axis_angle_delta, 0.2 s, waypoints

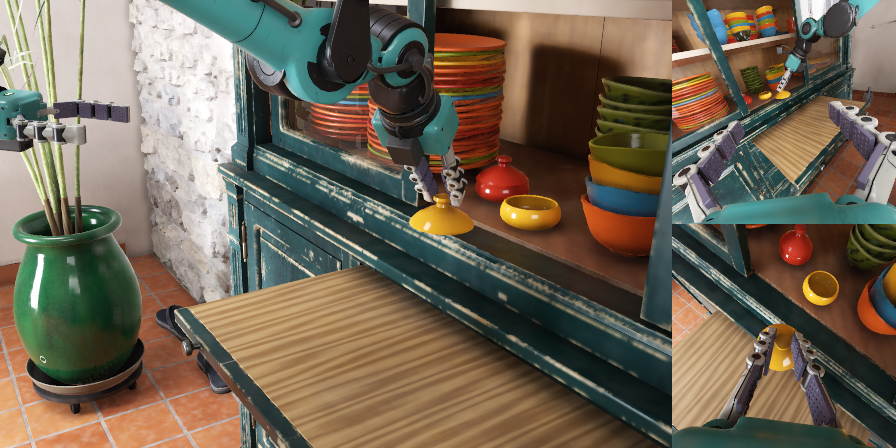R 685 -4 198, 58 32 -75, 48 -88 -1, 24. L 336 253 274, 77 -63 -7, -64 -77 -1, 116. Camera 130 -671 457, 48 81 -34, 86 -51 0

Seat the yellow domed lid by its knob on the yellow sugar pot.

right position: 5.3 -2.4 1.9; rotation: -0.07 -0.09 -0.99 4.0; gripper: 0.0
left position: 0.0 0.0 0.0; rotation: 0.36 -0.91 -0.19 0.1
